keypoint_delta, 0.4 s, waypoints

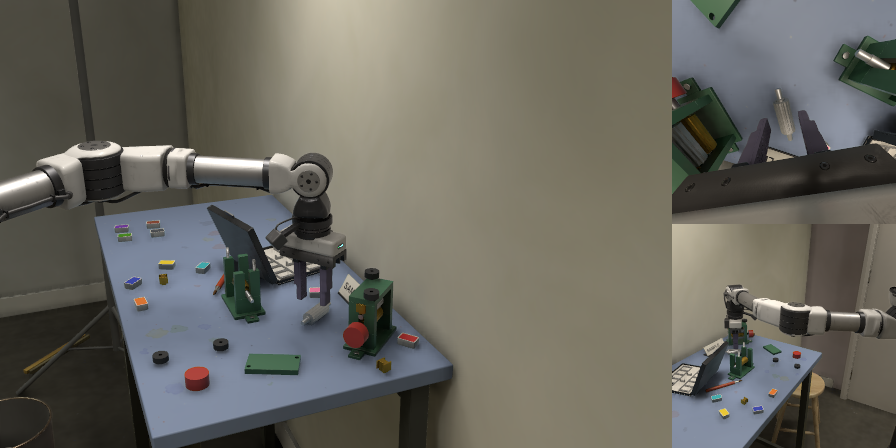R -40 551 1107, 0 100 0, -86 0 51, 39. Base. Camera 603, 0 35 94, 100 0 0

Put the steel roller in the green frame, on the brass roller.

R501536500499499500500499500 B500500500
